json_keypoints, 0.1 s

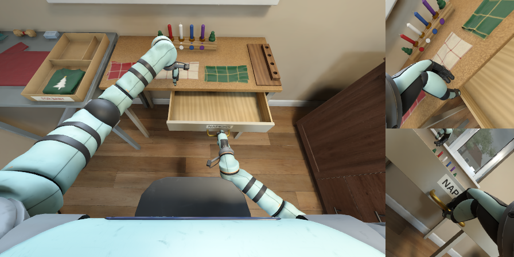R 415 -133 664, 57 0 -82, 82 0 57, 0, tips 14 36 103, 18 44 106, 4 42 104. L 641 84 815, -21 1 -98, -98 5 21, 26, tips 12 -20 105, 18 -58 106, 3 -59 105. Base. Head 0 55. Camera 148 1 1313, 43 0 -90, 0 -100 0
{"right": {"points": [346.4, -132.9, 762.8, 406.9, -132.5, 658.7, 423.3, -132.5, 670.2], "thumb": [13.6, 36.3, 103.5], "index": [17.7, 44.1, 105.8], "middle": [4.2, 41.9, 103.8]}, "left": {"points": [666.0, 82.5, 932.5, 618.4, 85.2, 820.0, 663.4, 82.9, 810.4], "thumb": [12.4, -20.0, 104.8], "index": [18.1, -58.3, 105.6], "middle": [3.4, -59.1, 105.2]}, "base": [0.0, 0.0, 0.000], "head": [0.002, 0.961]}

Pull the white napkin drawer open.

{"right": {"points": [341.0, -134.7, 765.3, 401.8, -134.5, 661.3, 418.1, -134.5, 672.8], "thumb": [16.9, 63.5, 87.8], "index": [15.6, 20.8, 93.3], "middle": [4.1, 36.1, 100.2]}, "left": {"points": [665.2, 82.1, 933.2, 617.8, 84.8, 820.6, 662.8, 82.6, 811.0], "thumb": [12.5, -19.5, 104.8], "index": [18.1, -58.4, 105.5]}, "base": [0.0, 0.1, 0.000]}
